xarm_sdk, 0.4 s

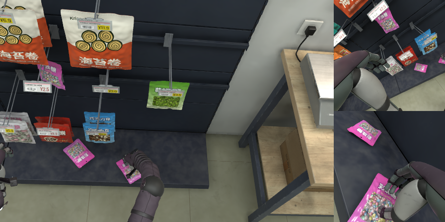R 674 -222 52, 0 1 -100, 81 58 0, 36, tips 15 17 140, 21 68 141, 4 67 140, -13 68 136, -27 71 121. L 321 172 860, 0 0 -100, -100 -9 0, 114, tips 15 24 137, 21 -109 141, 4 -109 140, -13 -110 136, -28 -111 118. Camera -78 -208 1960, 51 -11 -85, -1 -99 12
right.set_servo_cartesian([674.3, -222.4, 52.2, 180.0, -0.4, 125.6])
right.set_gripper_position(266)
right.move_thumb(14.5, 16.8, 139.7)
right.move_index(20.9, 67.6, 140.6)
right.move_middle(4.1, 67.3, 140.4)
right.move_ring(-12.7, 67.9, 136.2)
right.move_little(-27.3, 70.8, 120.8)
left.set_servo_cartesian([320.5, 172.2, 860.1, 179.8, 0.0, -85.0])
left.set_gripper_position(850)
left.move_thumb(15.0, 24.4, 137.4)
left.move_index(21.0, -109.2, 140.6)
left.move_middle(4.0, -109.3, 140.5)
left.move_ring(-12.5, -110.0, 135.9)
left.move_little(-28.1, -111.1, 118.1)

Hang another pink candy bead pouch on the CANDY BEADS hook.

right.set_servo_cartesian([672.8, -227.0, 31.6, 180.0, -0.2, 125.1])
right.set_gripper_position(264)
right.move_thumb(14.6, 16.5, 139.7)
right.move_middle(4.1, 67.4, 140.3)
right.move_little(-27.3, 71.0, 120.8)
left.set_servo_cartesian([320.6, 172.4, 860.0, 179.8, 0.0, -85.0])
